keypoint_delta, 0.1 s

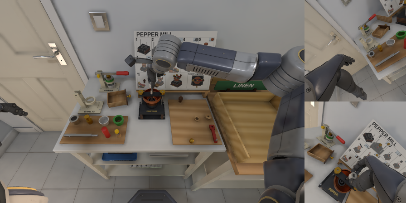R 0 376 438, -4 100 1, -14 -1 99, 14, tips 16 31 124, 23 61 125, 7 59 125, -11 43 56, -22 42 51. L -477 382 218, 0 100 0, 0 0 -100, 96, tips 15 12 123, 21 -106 124, 4 -106 125, -13 -107 122, -28 -104 102. Base. Head 0 49. Camera 578, 0 75 66, 100 0 0

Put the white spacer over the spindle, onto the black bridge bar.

R499506499498499514502499486t502508498i499494498m500497500r500500500l500500500 L500500500500500500501500500 E501500
